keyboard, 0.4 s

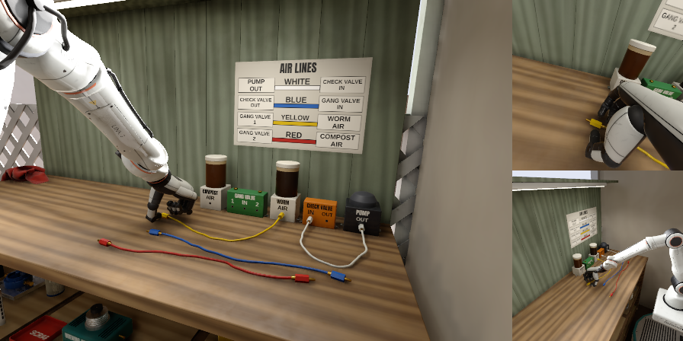R -281 324 832, -28 93 24, 53 -6 85, 19, tips 24 38 154, 24 95 156, 8 62 105, -14 57 94, -31 55 85. Base. Camera 329, 1 19 98, 100 -4 0

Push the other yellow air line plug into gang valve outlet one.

> d2 f8 w1 e1 x1
